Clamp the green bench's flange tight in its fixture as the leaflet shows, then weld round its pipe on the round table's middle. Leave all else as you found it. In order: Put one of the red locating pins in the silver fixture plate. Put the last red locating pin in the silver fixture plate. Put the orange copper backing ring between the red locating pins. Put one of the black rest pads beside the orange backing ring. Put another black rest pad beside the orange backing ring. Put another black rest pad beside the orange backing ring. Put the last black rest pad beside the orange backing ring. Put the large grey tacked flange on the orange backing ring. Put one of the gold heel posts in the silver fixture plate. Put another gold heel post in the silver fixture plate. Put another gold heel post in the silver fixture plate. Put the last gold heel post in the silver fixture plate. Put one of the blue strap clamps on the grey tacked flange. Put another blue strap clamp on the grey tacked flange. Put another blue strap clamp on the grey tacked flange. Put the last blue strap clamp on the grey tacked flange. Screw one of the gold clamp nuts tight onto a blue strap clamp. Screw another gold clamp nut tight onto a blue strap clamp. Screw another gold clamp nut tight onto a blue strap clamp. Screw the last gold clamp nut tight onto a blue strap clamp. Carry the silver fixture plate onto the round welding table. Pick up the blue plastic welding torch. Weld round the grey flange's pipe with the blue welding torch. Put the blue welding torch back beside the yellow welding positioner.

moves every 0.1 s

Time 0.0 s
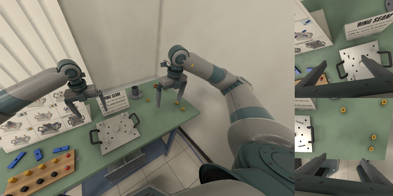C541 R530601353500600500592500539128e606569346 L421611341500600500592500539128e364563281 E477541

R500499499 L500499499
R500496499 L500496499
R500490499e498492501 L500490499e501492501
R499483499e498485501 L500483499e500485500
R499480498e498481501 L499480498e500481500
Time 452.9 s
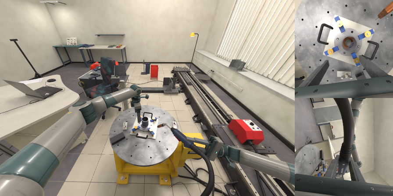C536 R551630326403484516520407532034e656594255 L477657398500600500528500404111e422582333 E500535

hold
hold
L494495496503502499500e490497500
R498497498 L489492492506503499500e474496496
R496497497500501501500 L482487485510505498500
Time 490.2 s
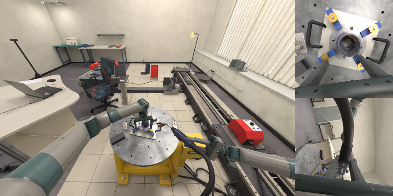C536 R552630326403485517520407531034e657588260 L490675379500600500599500515112e423601327 E500535

L491498501500521500500
L489498502501525500500e493492503
L487498504501528500500e492490503
L486498505501531500500
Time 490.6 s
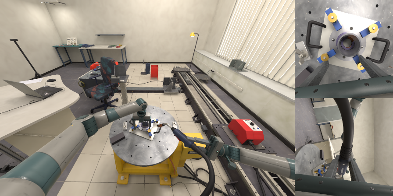C536 R552630326403485517520407531034e657588260 L487674381500600501600500494111e421599327 E500535

L486498507500532500500
L487499507500533500500
L488499508500533500500
L489499509500534500500
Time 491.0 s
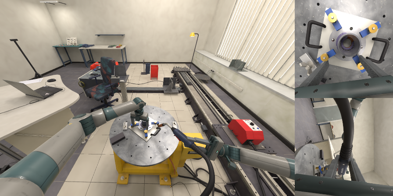C536 R552630326403485517520407531034e657588260 L483675383501600500595499467112e418598328 E500535

L489499509501534501500
L490499511501534501500
L490498511501534501500
L491498512501534501500
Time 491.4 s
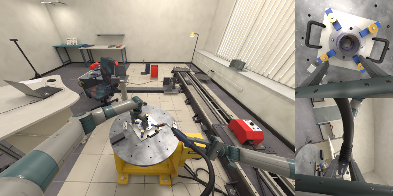C536 R552630326403485517520407531034e657588260 L480675387501600500581499441112e418596328 E500535

L492498512501534501500
L493498512501534501500
L495498512501533500500
L496498513500534500500
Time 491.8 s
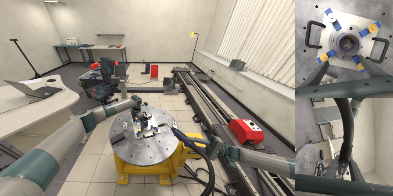C536 R552630326403485517520407531034e657588260 L478675391501600500561500421112e419594329 E500535

L497498513500533500500
L498498513500533500500e516490506
L499498513501533500500
L500497511501530500500
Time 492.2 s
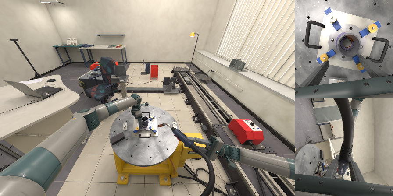C536 R552630326403485517520407531034e657588260 L477675396501600499536499407112e423591331 E500535

L501497509501526500497
L501497506501522500500
L501497505501519500500
L501497503501515500500
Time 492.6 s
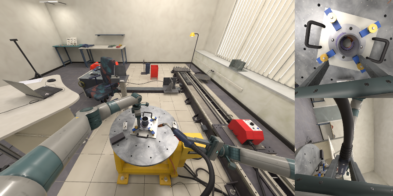C536 R552630326403485517520407531034e657588260 L478675398501600499520499402110e427590331 E500535

hold
L500495499501502500500
L499492498501494500500
L500485498501492500500
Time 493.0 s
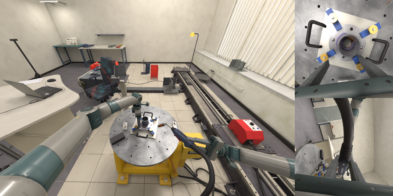C536 R552630326403485517520407531034e657588260 L478674399500600500521500402109e427590332 E500535

L499477499
L500466499500497500500
L500457500
L500458499500499500500
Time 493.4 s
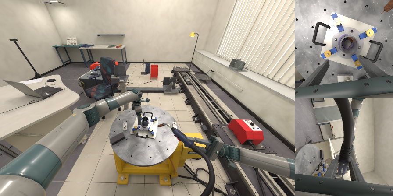C536 R552630326403485517520407531034e657588260 L478664399500600500525500403109e425586333 E500535

L500466499500499500500
L500479499
hold
hold
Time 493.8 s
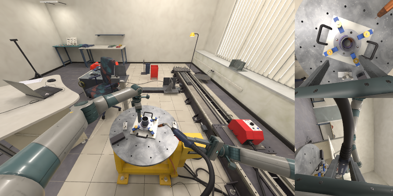C536 R552630326403485517520407531034e657588260 L478657399500600500526500403109e423582334 E500535

hold
hold
L494495495503501499500e488498499
R498497498 L489491492506502498503e472497496
R496497496 L482487485510504498500
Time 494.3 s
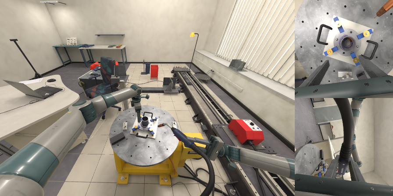C536 R552630326403484517520407531034e656588260 L477656398500600503525502403112e420581333 E500535

R493498495500501501500 L479484477514506497504
R489499492501502500500 L481484466517508497500
R485501491502502499500 L484484457520510496505
R479502489503503498500 L492486449521511495500
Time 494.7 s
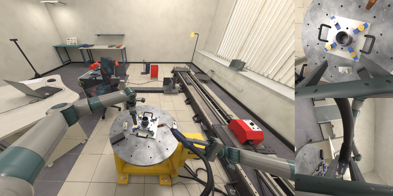C536 R550631324403485518519406529034e657588259 L472652390504598520518519403121e400581327 E500535

R474504489504503497500 L499489444522511495504
R469505488504504496500 L506492442521511495500
R466506489505504495500 L512494442522511495503
R463508491505504495500 L517497444522511496500
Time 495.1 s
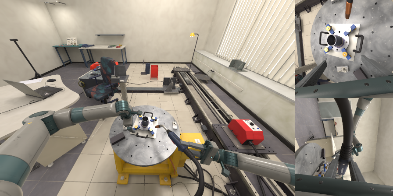C536 R541633322403490521515404523034e657590259 L473649373512590543508542410128e384586318 E500535

R461508493505504494500 L521498446522511496500
R460510495505504494500 L524498449522511496500e495530484
R460510497505505493500 L526499452522511495500e500533484
R460511499504505493500 L528499456522511495500
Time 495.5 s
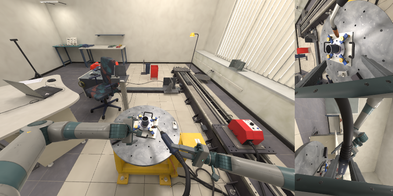C536 R529637320403497525507402516034e654596260 L480648357521576561500563422128e381595312 E500535

R462511501504505493500 L530498461522511495500
R464512504503505494500 L530498466523511495500
R468512506503504494500 L530497471523510495500
R471512508502504495500 L530497476523510495500
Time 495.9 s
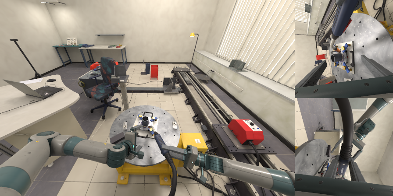C536 R518642321405505530499401512034e649605262 L489648346533558575495580440128e383608307 E500535

R475512509502504495500 L530496480523511495500e509530484
R479512509501503496500 L528495485523511496500e507525485
R484512509500503497500 L527495488523511496500e506521487
R488510509 L525494493523510496500e504517488
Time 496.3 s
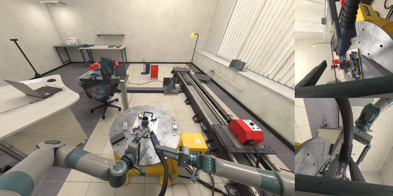C536 R511646325406510534493401510034e645612264 L499647341544536582493593463128e386617302 E500535

R492509509500501500500 L524495495522510496500e504514490
R495508508 L525496500518509496500e509511496
R497507507500501501500 L526497503513507497500e514508502
L524498507508504498500
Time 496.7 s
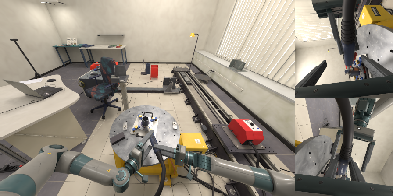C536 R509650328407511534491401509034e642614266 L507646340553517583494599484128e389622300 E500535

R499501502 L519498508
L512499506
hold
L501499501
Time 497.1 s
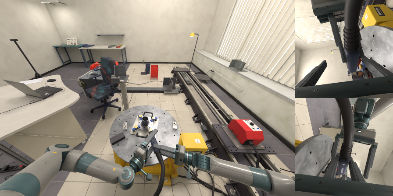C536 R509651328407512535491401509034e641615266 L512646343555513583495599487128e393623301 E500535

hold
hold
R499497499500501502500
hold
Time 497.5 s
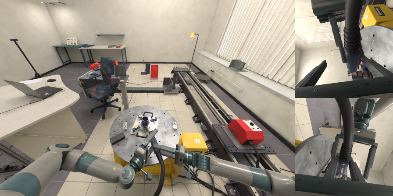C536 R509651328407512535491401509034e641615266 L512646343555513583495599487128e393623301 E500535

hold
hold
L498493499
R500497499499500502500 L499487500
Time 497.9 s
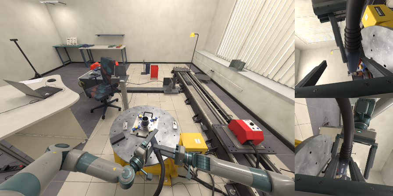C536 R509651328407511535491401509034e641615266 L512645343555513583495599487128e393623301 E500535

R503497500499499503500 L502487502500499502500
R508498501499498505500 L507492503499498504500
R512498502498498506500 L512496504499497505500
R514498502497497507500e505487510 L514499504499497505500
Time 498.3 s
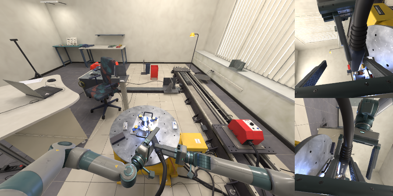C536 R511651329406508533495401509034e642614267 L514643344552517583491599486128e396622304 E500535

R514498502497497507500e504487511 L514499504499497505500
R513498503497497507500e503488511 L513499504499497505500
R512498503497498507500e502492508 L513499504498497505500
R512497504496498506500e501494506 L513500504498497505500
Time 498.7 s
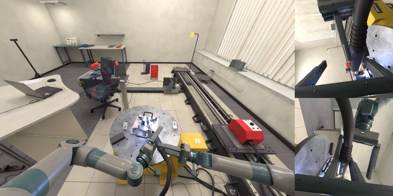C536 R516651330404502529501401511034e643610270 L519644346548521585486598483128e403623307 E500535

R513497504496498506500e501494506 L513500505498497505500
R513496505497497506500e500495506 L513500506498497505500
R512496505497497507500e500495506 L513499506497497505500
R512496506496497506500e499496506 L512499506497497505500
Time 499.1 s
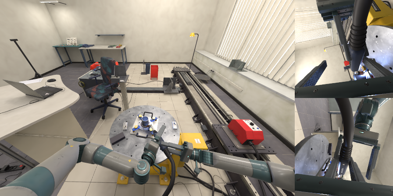C536 R520651332403498526506401514034e644607272 L523644348544526586481596480128e410623310 E500535

R511496506496497506500e499497506 L512499506497498505500
R511495506496497506500e499497506 L512499506497497505500
R511495507496498506500e498499506 L511499507497497504500
R511495507495498506500e498498506 L511498507497497504500
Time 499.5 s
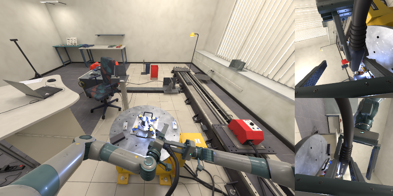C536 R524650334403494523511402517034e643606274 L527644350539532586476594476128e417622313 E500535

R511494507495498506500e498498507 L511498508496497504500
R510495508495497506500e497499507 L511498508496497504500
R510494508495497506500 L511498508496497504500
R510494508495497506500 L510498508496497504500
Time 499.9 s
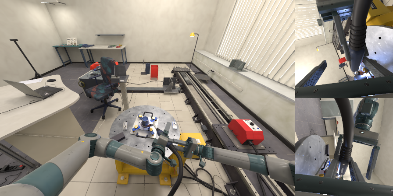C536 R528649337402490519515404522034e643605276 L530644353535537586472592472128e424621315 E500535

R510494508495498506500 L510498509496497504500e520491509
R510494509495498506500 L510497509496497504500
R509494509495498505500 L510497510496497504500
R509494509494497505500 L509498509496497504500
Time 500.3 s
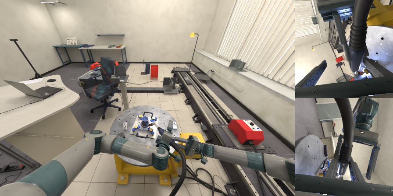C536 R532648340403486517519405527034e642605278 L534644356530543585469589466128e430618318 E500535

R509493510494497505500 L509498510495497503500
R509493510494497505500 L508497510495497503500
R509493510494498505500 L509497510495497503500
R508493510494498505500 L508497510496497503500
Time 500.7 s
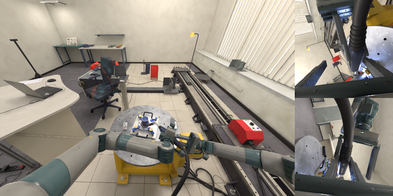C536 R535647343403482514521408532034e640605280 L537644360525548584467586461128e436616319 E500535

R508493511494498505500 L508497510495497503500
R508492511494497504500 L507497511495497502500
R507492512494497504500 L507497511495497502500
R507492512493497504500 L507497511495497502500
